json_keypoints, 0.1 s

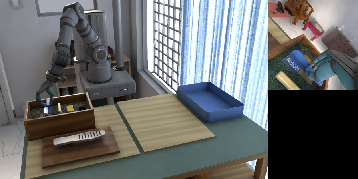R 380 -297 116, 0 9 -100, -1 -100 -9, 12, tips 13 27 104, 17 51 105, 4 51 105. Base. Camera 1516 -239 659, -87 27 -41, 31 95 -3
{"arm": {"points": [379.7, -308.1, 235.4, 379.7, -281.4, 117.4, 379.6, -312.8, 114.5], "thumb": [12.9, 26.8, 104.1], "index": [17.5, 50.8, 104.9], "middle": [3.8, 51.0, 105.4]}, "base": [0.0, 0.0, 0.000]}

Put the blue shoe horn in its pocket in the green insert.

{"arm": {"points": [380.4, -308.2, 226.3, 380.3, -287.3, 107.7, 380.3, -307.3, 105.9], "thumb": [13.9, 36.0, 101.7], "index": [17.8, 44.8, 102.9], "middle": [3.9, 47.4, 104.1]}, "base": [0.1, 0.1, 0.000]}
